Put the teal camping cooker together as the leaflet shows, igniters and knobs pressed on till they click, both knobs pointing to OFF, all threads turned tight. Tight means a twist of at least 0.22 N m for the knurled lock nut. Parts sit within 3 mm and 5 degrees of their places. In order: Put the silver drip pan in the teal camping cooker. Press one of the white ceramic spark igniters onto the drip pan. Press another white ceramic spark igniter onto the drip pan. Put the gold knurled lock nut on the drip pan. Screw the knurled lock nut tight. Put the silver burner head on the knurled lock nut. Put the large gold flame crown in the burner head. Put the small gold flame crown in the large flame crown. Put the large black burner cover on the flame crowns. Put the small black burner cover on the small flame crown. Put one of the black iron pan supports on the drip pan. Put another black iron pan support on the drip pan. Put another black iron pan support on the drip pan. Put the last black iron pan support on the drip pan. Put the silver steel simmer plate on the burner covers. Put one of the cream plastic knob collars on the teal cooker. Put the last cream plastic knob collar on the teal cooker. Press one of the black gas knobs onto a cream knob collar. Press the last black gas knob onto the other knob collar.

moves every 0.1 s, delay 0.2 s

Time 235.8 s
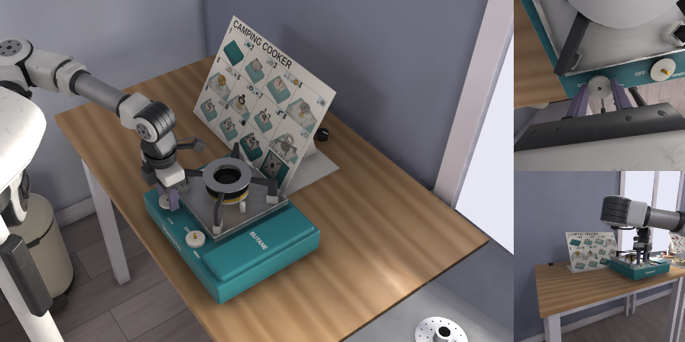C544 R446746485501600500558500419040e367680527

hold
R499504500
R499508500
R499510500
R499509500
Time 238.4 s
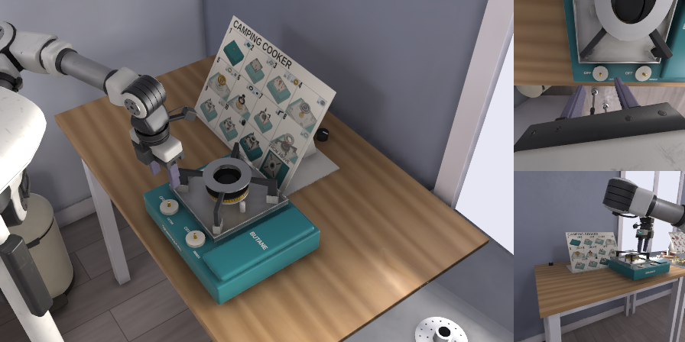C544 R447727485505600506574500433053e364669524

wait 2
B502499495
B504497487
B507495476
B510492467
B513490457
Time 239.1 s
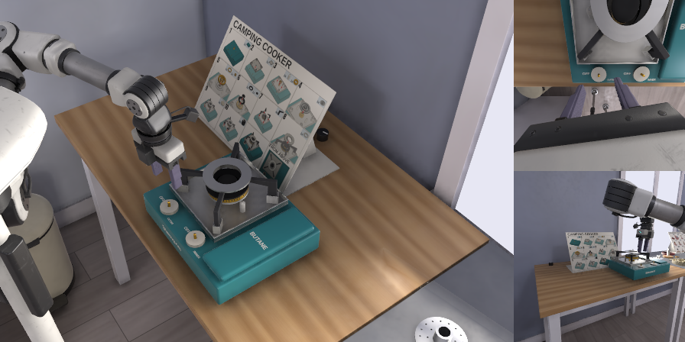C544 R450727484506600506573500431053e370670525

B515488449
B517486441
B519485435
B520483429
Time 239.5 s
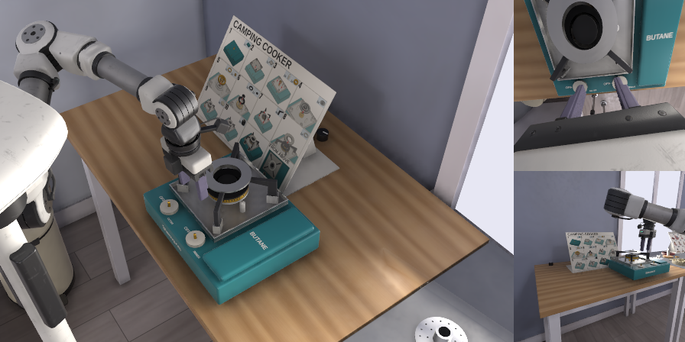C544 R469727474506600505563500422053e397670524

B521482425
B522481422
B523481419
B524480418
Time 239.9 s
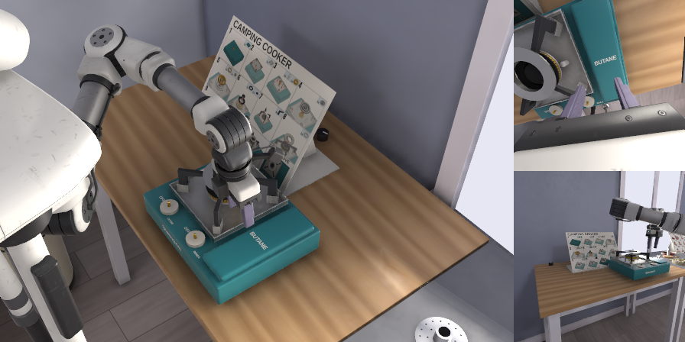C544 R495727453507600504546500411053e437670517

B524480418
B523481420
B521482423
B520483428
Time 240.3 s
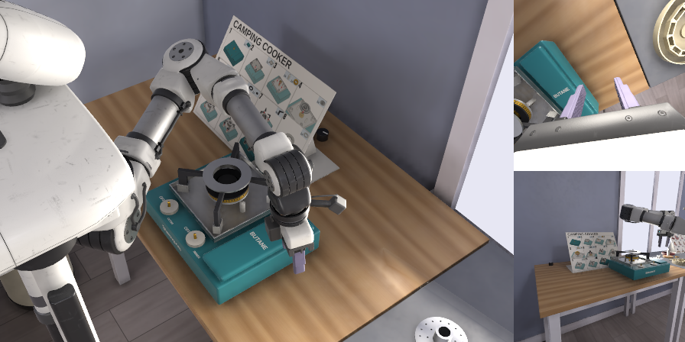C544 R517727427508600502526500404053e468670504

B519484433
B518485439
B516487446
B514490454
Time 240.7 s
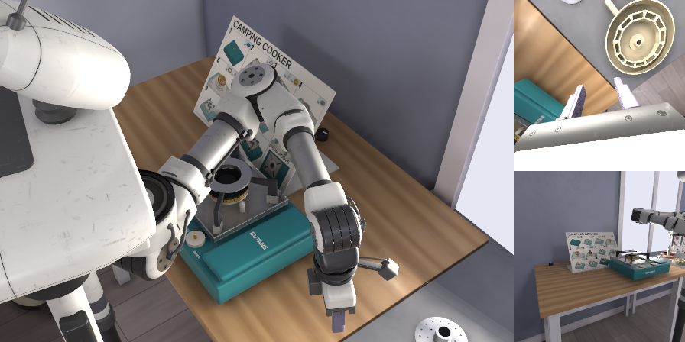C544 R534727393508600500503500400053e508670477

B511492463
B508494472
B505496482
B502498492
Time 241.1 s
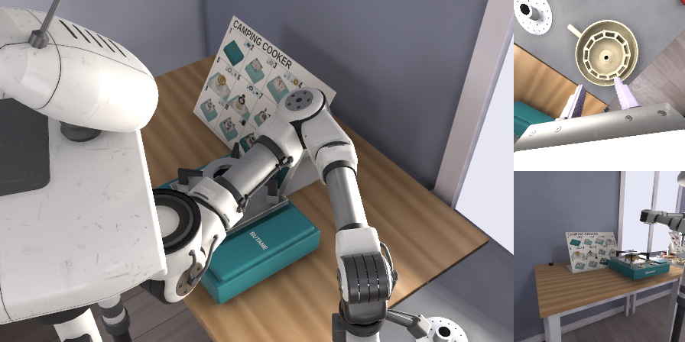C544 R540727374508600499490500400053e523670462

hold
hold
hold
hold
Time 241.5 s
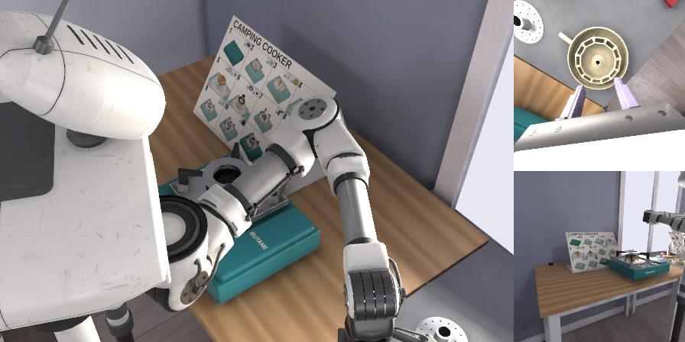C544 R541727370508600499488500401053e525670460

R500500513500495498503
R501500527499490496500
R503500535499488496500
R505500536500487496500
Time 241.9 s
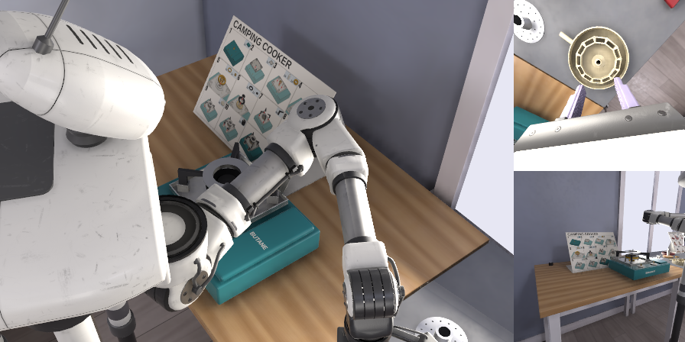C544 R541727373510600499493500400053e520670465

R508500541501485495500
R509499548501483494500
R510499552501482494500
R510500552502481494500
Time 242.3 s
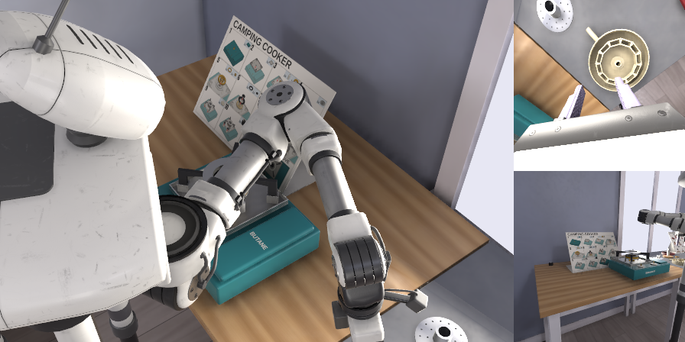C544 R543727390516599502513500401056e503671476

R510500552502481494500
R510500552503481494500
R509499553503481494500
R509499552504482494500
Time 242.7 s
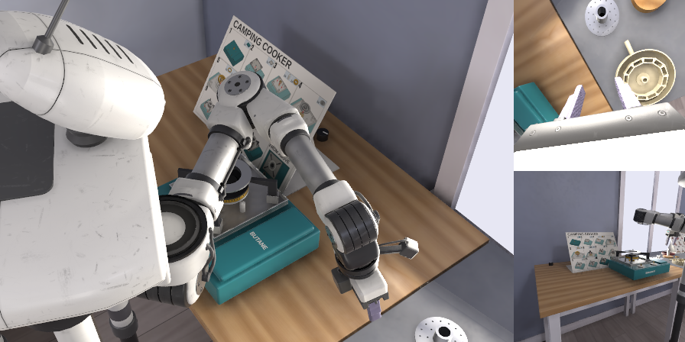C544 R546727409523597508536500407056e489672483

R509499552504482494500
R509500553504481495500
R509500553504481495500
R509499553505482495500
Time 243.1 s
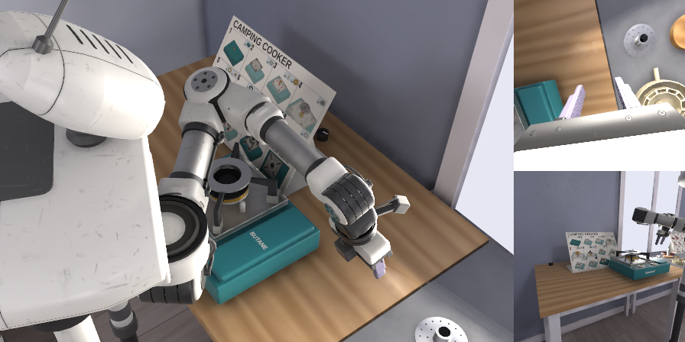C544 R550727433527594521562500421056e471672487

R508499552506482496500
R507499552506481496500e491500500
R508499553506481496500
R508499553506482496500
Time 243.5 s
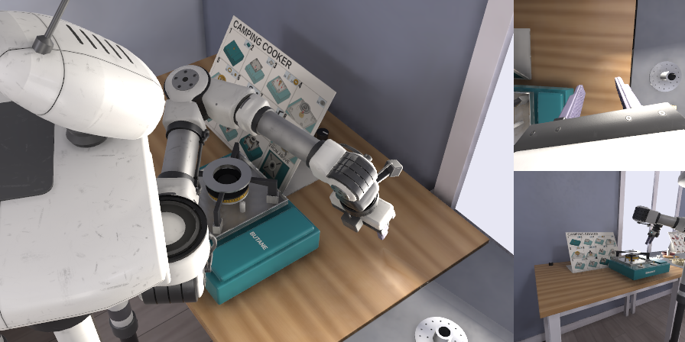C544 R553727456525590535580500441056e464672487

R507499553506482497500
R506499552506482498500
R507499552507481498500
R507499552507481498500
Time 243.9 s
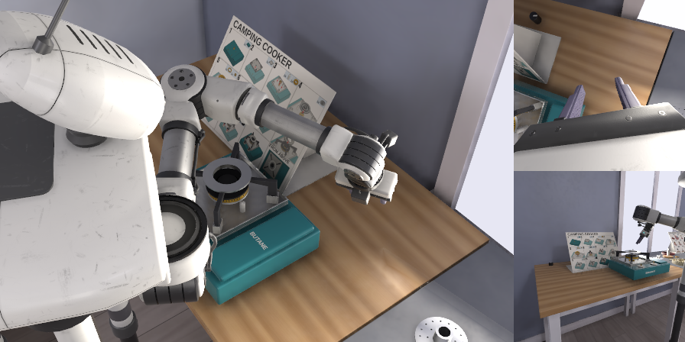C544 R556726478518586548593500464056e463671487

R507499552507482498500e513502500
R506499552507482499500e515504500
R506499551507482500500
R506499550507482500500
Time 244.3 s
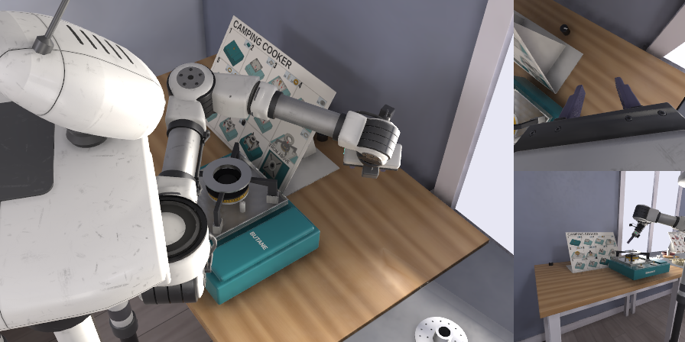C544 R558726500506581559600500490056e468671486

R506499550507482500500
R506501549507482501500
R505505545507482501500
R504510539506482502500
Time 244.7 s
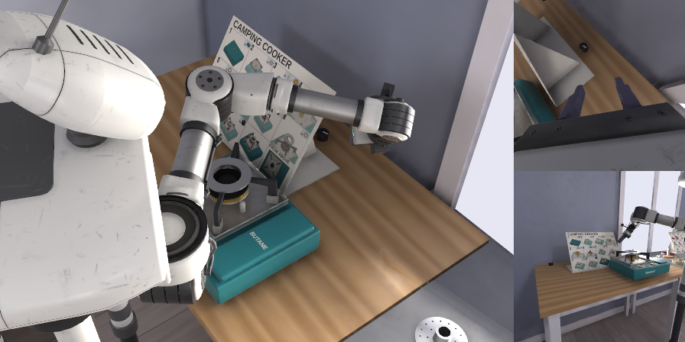C544 R559725521489575565599500517056e479672485

R503514531506483502500
R503519523506485502500
R502526514505487502500
R500532507504487502500
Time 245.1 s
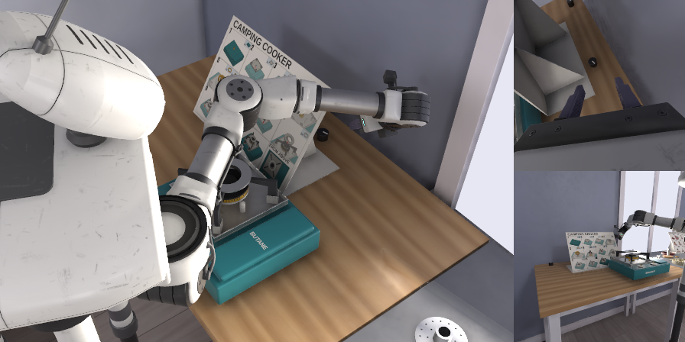C544 R560730537469569566591500542056e492678483

R499538501504487502500
R499540499504488502500e524532491
R499535498503491502500
R499528499502495501500
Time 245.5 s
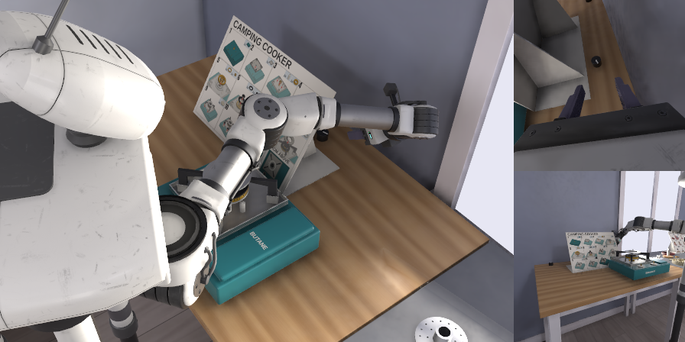C544 R560741540456564563582500557056e500686481

R500516500
hold
R500500500500500500500
hold
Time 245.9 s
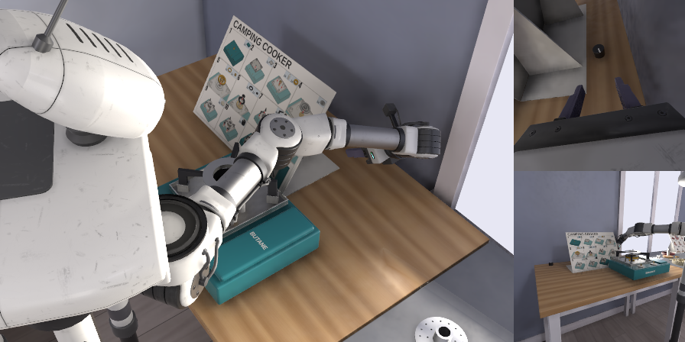C544 R560753540450561561577500564056e506695478

R499500501
R494501509
R487502519
R481503526
R479504529
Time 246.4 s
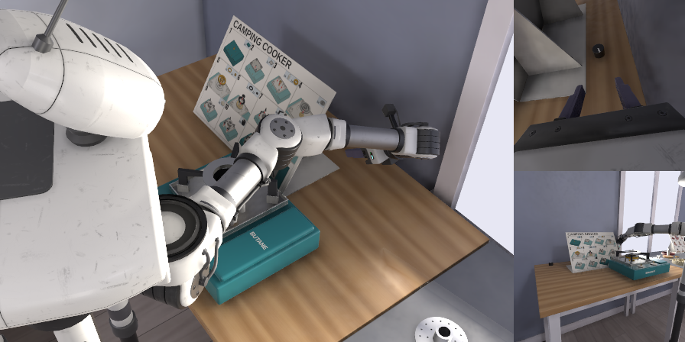C544 R558754542450561561577500564056e505695479

R478504531
R478504531
R479504530
R479505530
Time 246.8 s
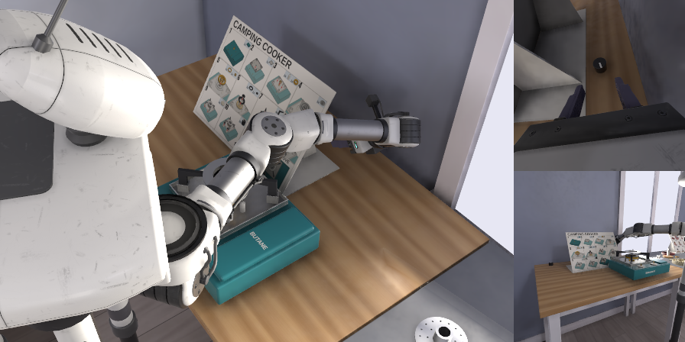C544 R549755554450561561577500564056e500696481

R481504526
R485503521
R491501512
hold
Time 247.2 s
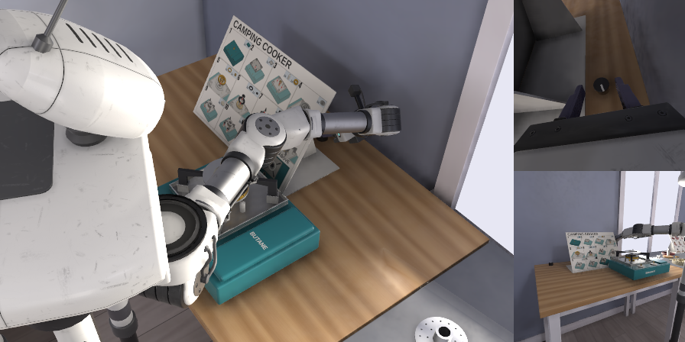C544 R541757565450561561577500564056e498697482

hold
hold
R501507500500499500500
R501514500
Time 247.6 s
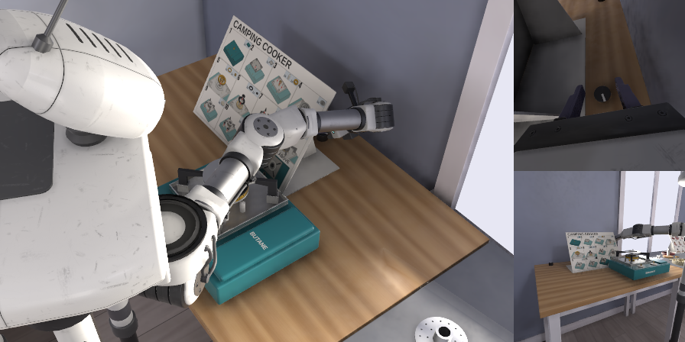C544 R539757568450561561577500564056e497698482

R502518500499498500500
R501515500
R501509499500499500500
hold
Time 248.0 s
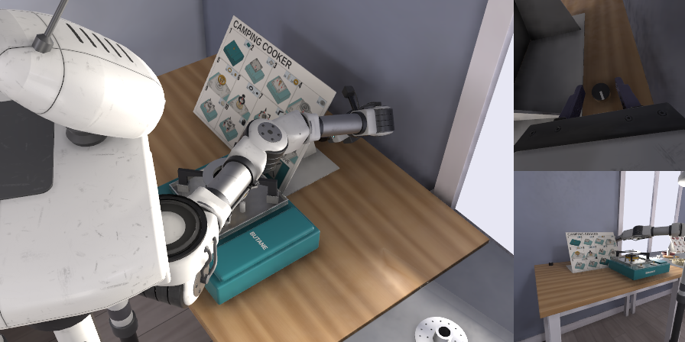C544 R539762568448562559575500566056e501702480

R500501500
R500500500500500500460
R500500500500500500460
R500500500500500500460
hold
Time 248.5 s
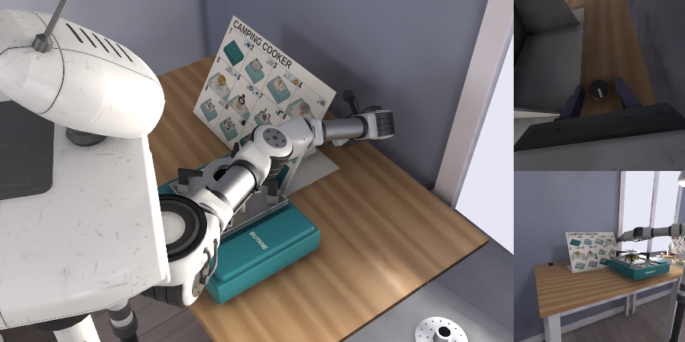C544 R539764568448562559575500566056e501703480

R500500500500500500460
R501500500500500500490
R500500500500500500490
R500500500500500500490
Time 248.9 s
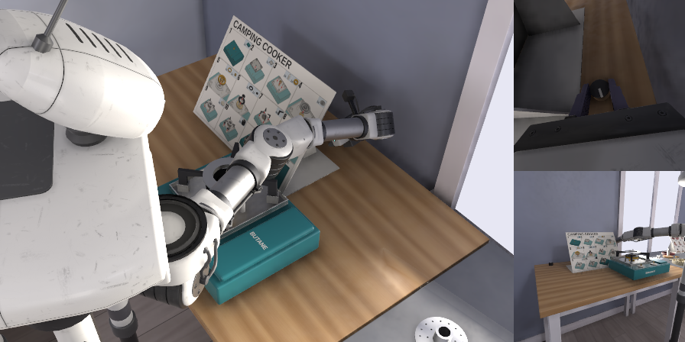C544 R539764568448562559575500566033e502703480

hold
hold
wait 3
R501489499
R502480497
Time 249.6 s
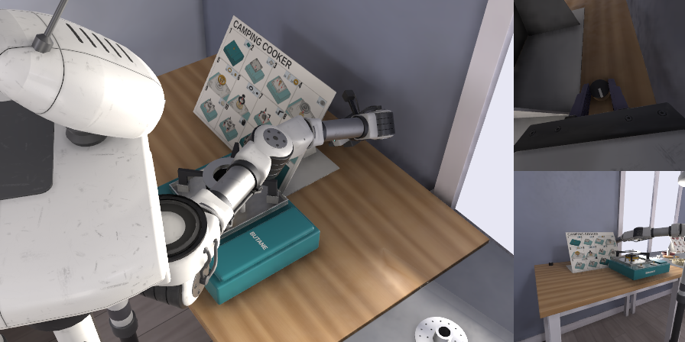C544 R539764568448562559575500566032e502703480

R510482486
R518491473
R525498464e505497497
R525499462e507499496
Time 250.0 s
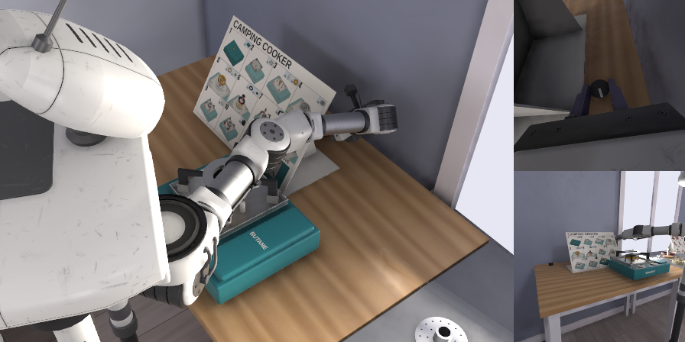C544 R542758564448562559575500566032e500698481

R525500461e511502495
R525500461e512499493
R523500460500498500500e514499492
R517499459500495500500e514500492
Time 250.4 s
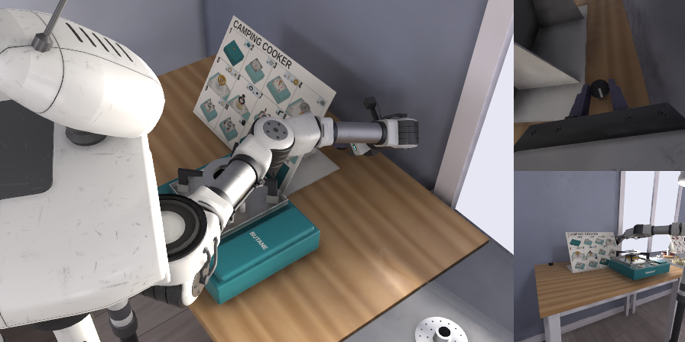C544 R553758548448562559575500566032e504698479

R505500456500490500500e509502495
R493499454500485500500e507493497
R486499453500482500500
R484498453500480501500
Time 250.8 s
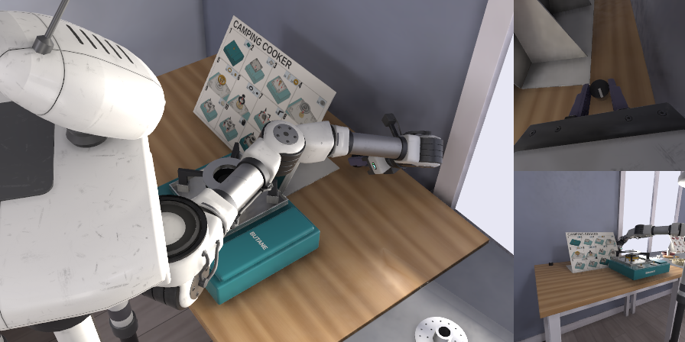C544 R559758533444562555570500571032e508698477

R483501454499480501500
R484503457499481501500
R487506466500485500500
R491510476500489500500
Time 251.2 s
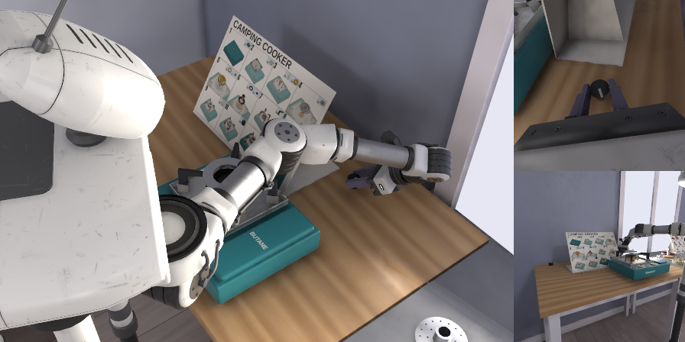C544 R552758511430561537547500588032e509693476

R495508488e506488495
Re507487495
hold
hold
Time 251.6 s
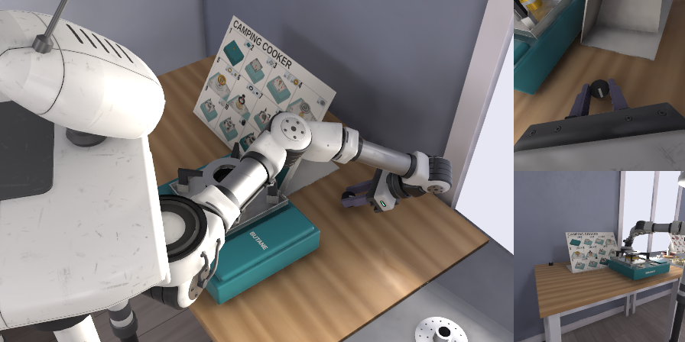C544 R549760502426561528536500593032e511689475

hold
R500500500
R500502500
R500506500e503500498
R500509500e504500497
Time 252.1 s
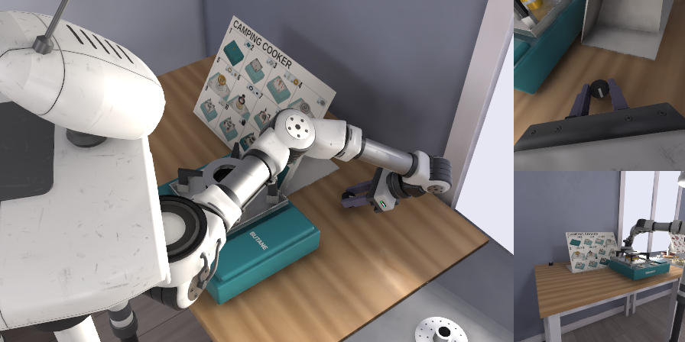C544 R549760502426561528535500594032e511689475

R501509500500499499500e504500497
R500507500e504500498
R500503500
R500501500499501500524
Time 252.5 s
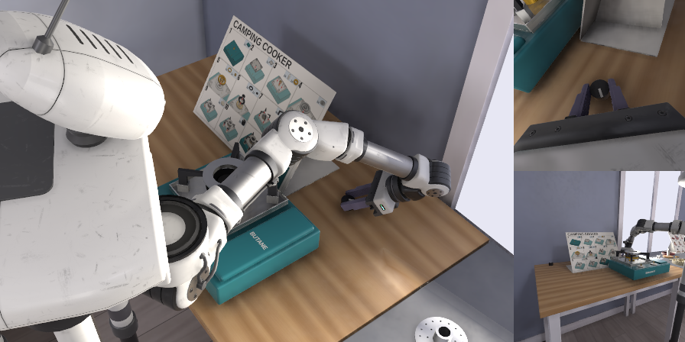C544 R550763502426561527535500594032e513689474

hold
R500501500500500500500
hold
hold
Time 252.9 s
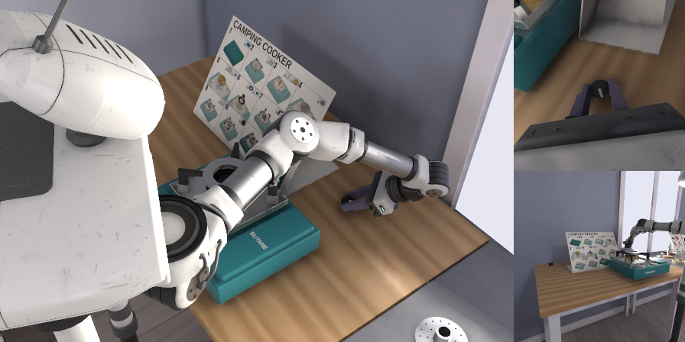C544 R550764502426562527535501594032e513689473

hold
hold
hold
R500491500
R500481500
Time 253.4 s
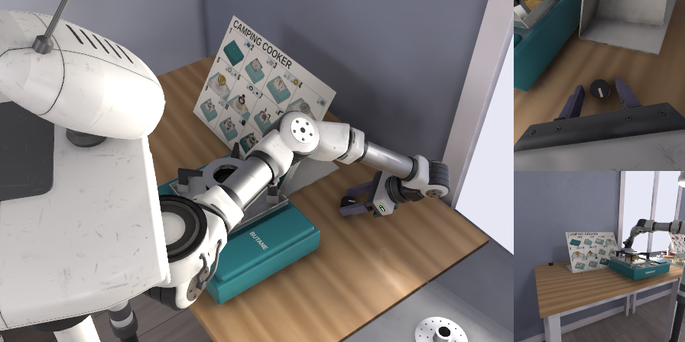C544 R550764502426562527535501594056e513689473

R501474500500499499500
R501472500499499497500
R502465499498498495500
R505458498497497493500e492464498
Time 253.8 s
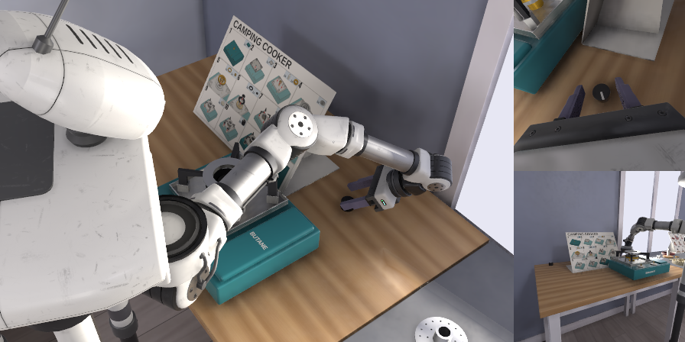C544 R550758502426562527535500594056e512684474

R513455495496496490500
R521457493496495488500
R530467491495494486500
R537476489495494485500
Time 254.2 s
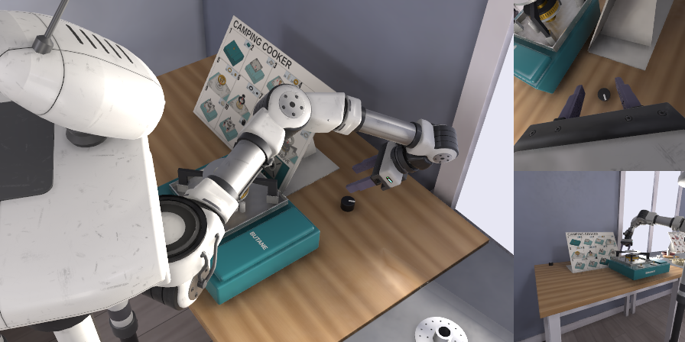C544 R554739501434572521531500595056e508669473

R543486487496494485500
R543494487497495486500
R536499489497496488500
R526501492498497491500
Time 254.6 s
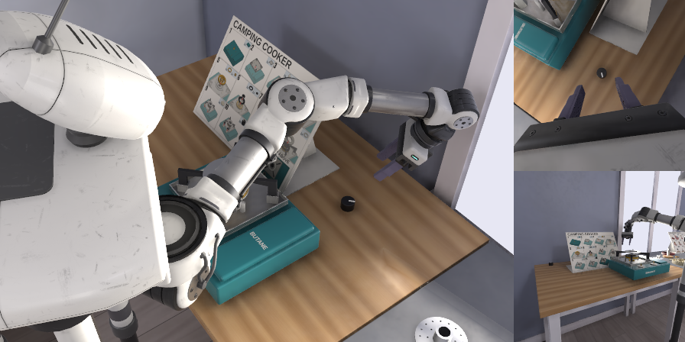C544 R570730496449586511522500597056e513669469

R514501496
hold
hold
hold
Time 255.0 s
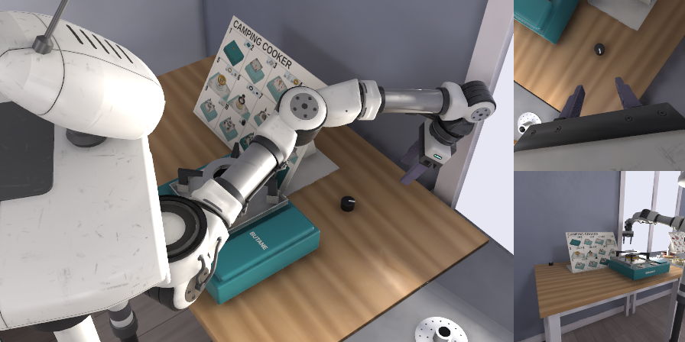C544 R579730494458590508519500598056e516670468

hold
hold
B496499503
B486497510
B471493520
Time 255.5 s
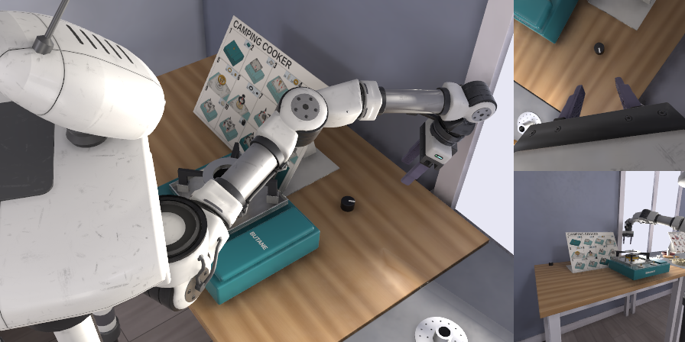C544 R578730494458590508519500598056e516670468

B457489530
B447486537
B442485540
B443485540
